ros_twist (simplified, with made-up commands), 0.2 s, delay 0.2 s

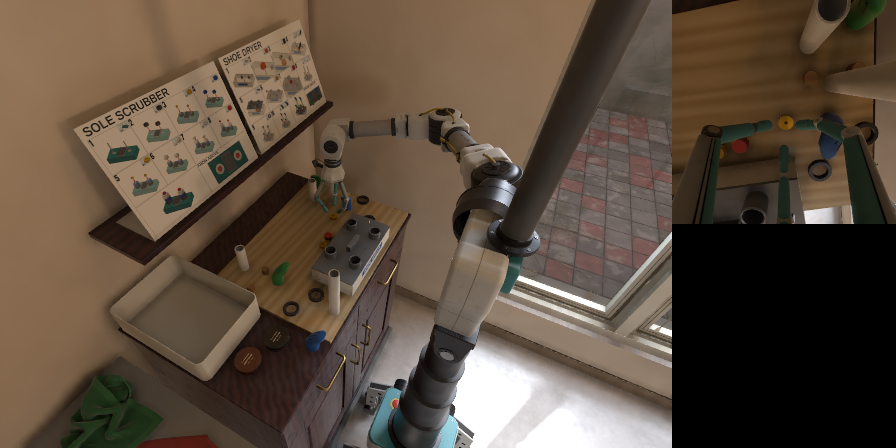R 541 -393 73, 0 0 -100, -66 -75 0, 40, tips 0 -27 200, 23 13 199, -23 13 199. Base. Camera 44 551 1019, 33 -64 -69, -89 -46 0

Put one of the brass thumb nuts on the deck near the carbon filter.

twist: {linear: {x: 0.000, y: 0.000, z: 0.000}, angular: {x: 0.00, y: 0.00, z: 0.00}}
gripper: {position: 0.040}
thumb: {thumb_x: 0.000, thumb_y: 0.000, thumb_z: 0.000}
index: {index_x: 0.000, index_y: 0.000, index_z: 0.000}
middle: {middle_x: 0.000, middle_y: 0.000, middle_z: 0.000}
cmd_vel: {linear: {x: 0.000, y: 0.000}, angular: {z: 0.00}}
